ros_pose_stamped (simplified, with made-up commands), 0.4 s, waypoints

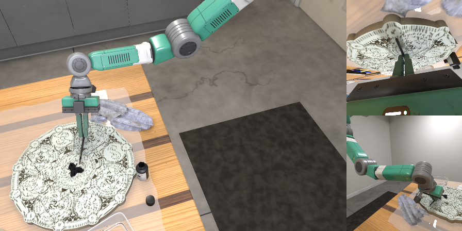R 169 -639 51, 58 -14 -80, 18 98 -4, 5. Base. Camera 814 -501 884, -61 16 -78, 24 97 1
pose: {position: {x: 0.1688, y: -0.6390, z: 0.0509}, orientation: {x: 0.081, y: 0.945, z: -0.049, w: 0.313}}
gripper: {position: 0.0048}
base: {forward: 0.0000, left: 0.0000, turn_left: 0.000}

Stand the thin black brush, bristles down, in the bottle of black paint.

pose: {position: {x: 0.1923, y: -0.6190, z: 0.1144}, orientation: {x: -0.124, y: 0.935, z: -0.181, w: 0.279}}
gripper: {position: 0.0002}
